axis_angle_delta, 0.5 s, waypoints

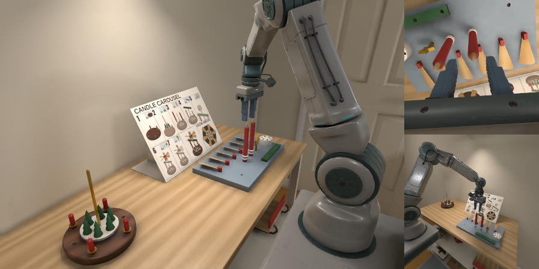R 427 -304 218, 0 0 -100, 20 98 0, 37. Base. Camera 58 556 544, 51 -76 -40, -83 -56 -1

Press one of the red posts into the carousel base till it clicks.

position: 0.0 0.0 -0.4; rotation: -0.96 -0.16 -0.25 0.2
base: 0.0 0.0 0.0
